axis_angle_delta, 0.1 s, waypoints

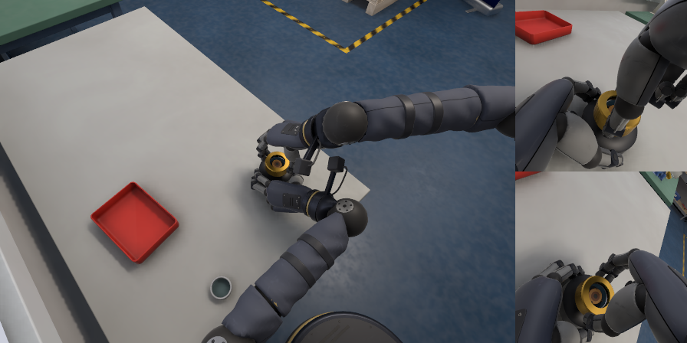R 623 -69 913, 0 0 -100, 95 32 0, 53, tips 15 14 124, 24 81 125, 6 81 125, -10 40 61, -21 40 56. L 616 -63 871, 70 -41 -59, -50 -87 0, 78, tips 15 1 124, 24 -93 125, 6 -92 126, -10 -43 56, -22 -42 51. Camera 376 189 1458, 40 -32 -86, -59 -81 3

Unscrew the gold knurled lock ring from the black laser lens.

right position: 0.0 0.1 0.0; rotation: 0.02 0.00 1.00 16.3; gripper: 3.8; thumb: 0.0 0.6 0.0; index: 0.0 -0.4 0.0; middle: 0.0 -0.3 -0.1; ring: 0.0 0.0 0.0; little: 0.1 0.0 -0.1
left position: 0.0 0.0 0.0; rotation: 0.75 -0.57 -0.33 0.2; gripper: 6.5; thumb: 0.2 -4.5 -0.6; index: -0.3 2.7 -0.1; middle: 0.0 2.1 -0.2; ring: 0.1 0.1 0.0; little: 0.0 0.0 0.0
